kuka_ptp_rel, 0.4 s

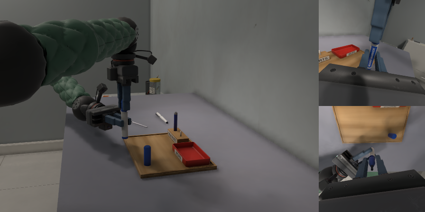R joints 102 30 -93 95 -80 93 54, 803 -45 164, -1 -2 -100, 19 -98 2, 25. L joints 90 42 -106 112 117 18 148, 801 -43 111, 49 -87 0, -87 -49 0, 18. Torso joints 458. Camera 645 -961 411, 27 93 -26, 96 -28 1

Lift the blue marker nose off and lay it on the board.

R: PTP_REL {A1 0.88, A2 -0.04, A3 -1.25, A4 -0.14, A5 0.87, A6 -0.97, A7 38.02}
L: GRIP(0.0)
